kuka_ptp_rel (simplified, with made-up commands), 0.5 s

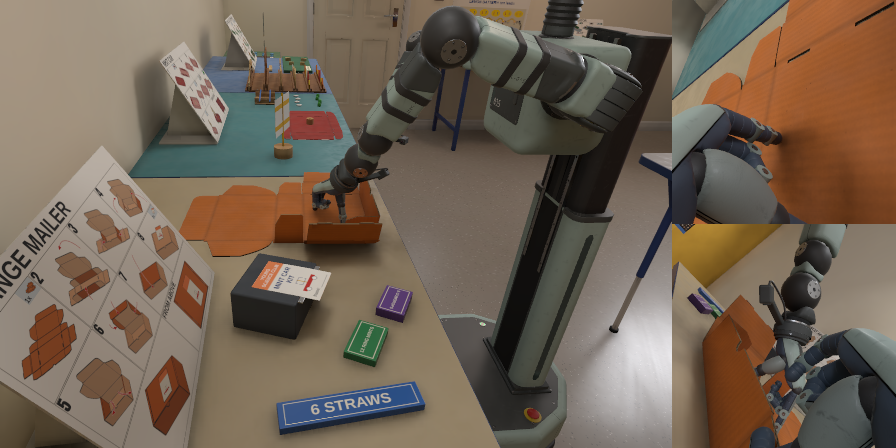R joints 93 68 39 118 -21 -22 -117, 396 -128 877, 21 61 -77, 26 72 64, 27, tips 13 12 92, 13 68 95, 5 37 61, -8 34 55. L joints 113 2 21 96 -8 9 -49, 516 14 814, 2 -2 -100, -63 77 -2, 60, tips 13 11 103, 13 -88 104, 6 -37 62, -9 -34 55. Torso joints 719. Base. Camera 608 929 1318, -10 -86 -50, -99 10 4

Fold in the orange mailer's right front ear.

R: PTP_REL {A1 -3.50, A2 -1.96, A3 -0.48, A4 -2.72, A5 -3.23, A6 -0.76, A7 -0.76}
R: GRIP(31.9)
R: SET_thumb({thumb_x -0.1, thumb_y -9.6, thumb_z 1.5})
R: SET_index({index_x -1.5, index_y 7.4, index_z -1.4})
R: SET_middle({middle_x 0.0, middle_y 0.0, middle_z 2.3})
R: SET_ring({ring_x 0.0, ring_y 0.0, ring_z 3.0})
L: PTP_REL {A1 -1.68, A2 -0.19, A3 -0.36, A4 -1.33, A5 -0.47, A6 0.15, A7 -0.44}
L: GRIP(48.8)
L: SET_thumb({thumb_x -0.1, thumb_y -1.8, thumb_z 1.1})
